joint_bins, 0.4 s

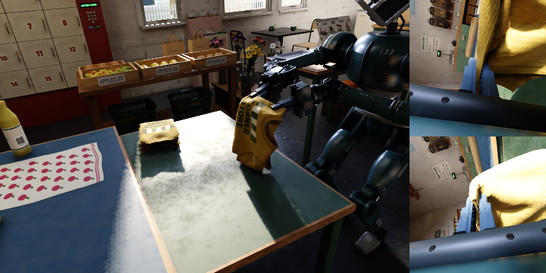R joints 73 32 -73 103 7 -62 -16, 641 -72 259, 97 17 -20, -20 2 -98, 7. L joints 74 30 -74 101 6 -62 -16, 647 64 257, 96 -17 -20, -20 0 -98, 7. Torso joints 288. Base. Camera 1198 727 618, -35 -81 -47, -90 43 -7

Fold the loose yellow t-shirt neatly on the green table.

128 128 128 128 128 128 128 10 128 128 128 128 128 128 128 9 128 128 128 128
